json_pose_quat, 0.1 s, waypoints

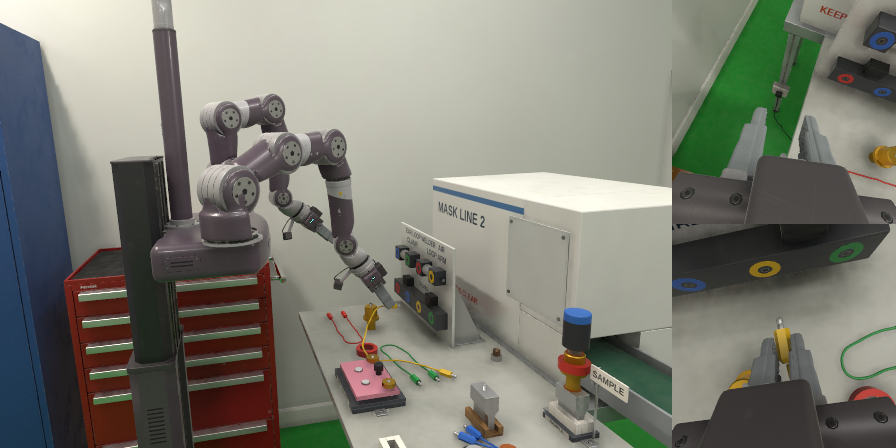R 485 26 99, 55 -2 -84, 0 -100 2, 14. L 378 319 237, 73 14 -67, 19 -98 0, 34. Base. Camera 69 -1228 594, 21 96 -19, 98 -22 -3
{"right": {"position": [0.485, 0.026, 0.099], "rotation": [0.008, 0.958, 0.001, 0.285], "gripper": 0.014}, "left": {"position": [0.378, 0.319, 0.237], "rotation": [0.039, -0.911, -0.086, -0.402], "gripper": 0.034}, "base": [0.000, 0.000, 0.000]}

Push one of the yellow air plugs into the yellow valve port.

{"right": {"position": [0.513, 0.034, 0.081], "rotation": [0.002, 0.959, 0.006, 0.283], "gripper": 0.000}, "left": {"position": [0.379, 0.319, 0.237], "rotation": [0.040, -0.910, -0.089, -0.404]}}
